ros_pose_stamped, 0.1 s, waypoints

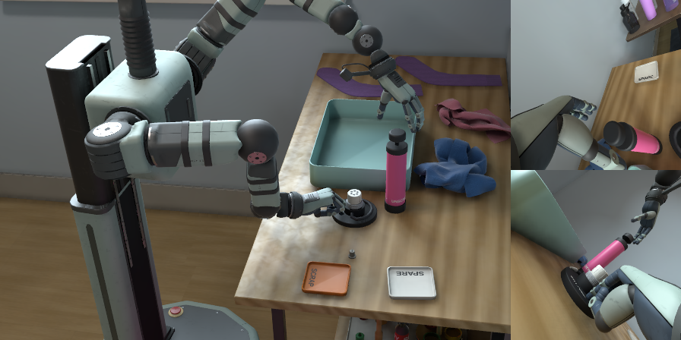R 471 105 18, 56 31 -77, 67 37 64, 0, tips 18 37 67, 14 42 105, 5 36 63, -8 34 56. L 595 179 248, 1 0 -100, -90 44 0, 81, tips 13 10 103, 18 -87 105, 4 -90 106, -10 -86 103. Base. Camera 831 -1401 1158, -30 79 -54, 95 31 -7
right_pose: {position: {x: 0.4712, y: 0.1050, z: 0.0179}, orientation: {x: 0.477, y: 0.811, z: 0.293, w: 0.170}}
right_gripper: {position: 0.0000}
right_thumb: {thumb_x: 0.0176, thumb_y: 0.0370, thumb_z: 0.0674}
right_index: {index_x: 0.0141, index_y: 0.0416, index_z: 0.1050}
right_middle: {middle_x: 0.0050, middle_y: 0.0365, middle_z: 0.0628}
right_ring: {ring_x: -0.0080, ring_y: 0.0341, ring_z: 0.0559}
left_pose: {position: {x: 0.5950, y: 0.1795, z: 0.2483}, orientation: {x: -0.530, y: 0.848, z: 0.000, w: 0.004}}
left_gripper: {position: 0.0806}
left_thumb: {thumb_x: 0.0126, thumb_y: 0.0103, thumb_z: 0.1032}
left_index: {index_x: 0.0177, index_y: -0.0873, index_z: 0.1048}
left_middle: {middle_x: 0.0036, middle_y: -0.0897, middle_z: 0.1056}
left_ring: {ring_x: -0.0101, ring_y: -0.0857, ring_z: 0.1029}
base: {forward: 0.0000, left: 0.0000, turn_left: 0.000}

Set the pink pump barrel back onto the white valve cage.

right_pose: {position: {x: 0.4707, y: 0.1045, z: 0.0116}, orientation: {x: 0.477, y: 0.816, z: 0.282, w: 0.165}}
right_thumb: {thumb_x: 0.0176, thumb_y: 0.0371, thumb_z: 0.0672}
right_index: {index_x: 0.0151, index_y: 0.0344, index_z: 0.1027}
right_middle: {middle_x: 0.0050, middle_y: 0.0364, middle_z: 0.0627}
right_ring: {ring_x: -0.0080, ring_y: 0.0341, ring_z: 0.0558}
left_pose: {position: {x: 0.5959, y: 0.1790, z: 0.2482}, orientation: {x: -0.529, y: 0.849, z: 0.000, w: -0.001}}
left_thumb: {thumb_x: 0.0126, thumb_y: 0.0102, thumb_z: 0.1034}
left_index: {index_x: 0.0173, index_y: -0.0893, index_z: 0.1042}
left_middle: {middle_x: 0.0031, middle_y: -0.0891, middle_z: 0.1055}
left_ring: {ring_x: -0.0103, ring_y: -0.0903, ring_z: 0.1021}
base: {forward: 0.0000, left: -0.0001, turn_left: 0.000}
